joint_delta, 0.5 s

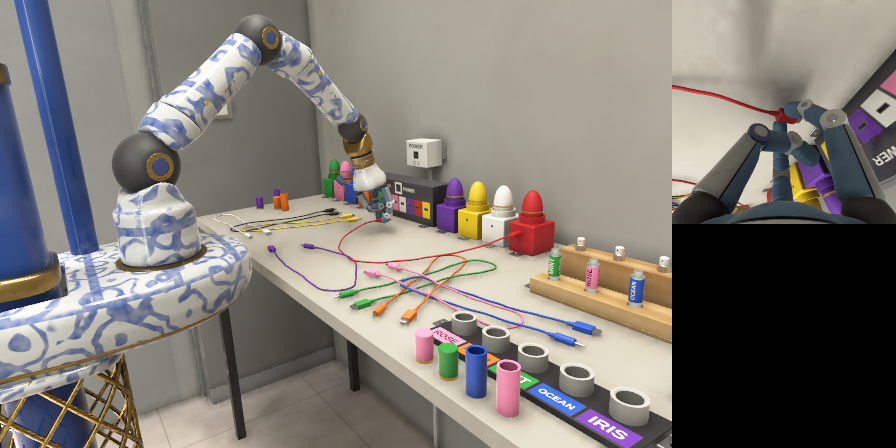R joints -15 45 0 88 -10 33 28, 635 124 37, 26 -3 -97, 96 -10 26, 20, tips 0 28 102, 13 1 145, -13 2 145. Torso joints 553. Base. Camera -71 -895 360, 47 84 -26, 86 -50 -7

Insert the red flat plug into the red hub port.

R515502500472482474464485t500500500i483499492m517499492 B500500500
